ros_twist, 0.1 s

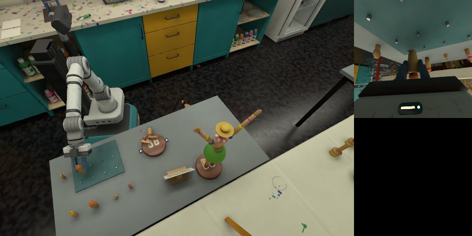R 98 -672 796, 0 -73 -69, 100 0 0, 28. Base. Camera 525 -1020 1662, 7 57 -82, 99 -11 1

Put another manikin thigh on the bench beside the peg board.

twist: {linear: {x: -0.001, y: -0.001, z: -0.071}, angular: {x: 0.00, y: 0.00, z: 0.00}}
gripper: {position: 0.000}
cmd_vel: {linear: {x: 0.000, y: 0.000}, angular: {z: 0.00}}
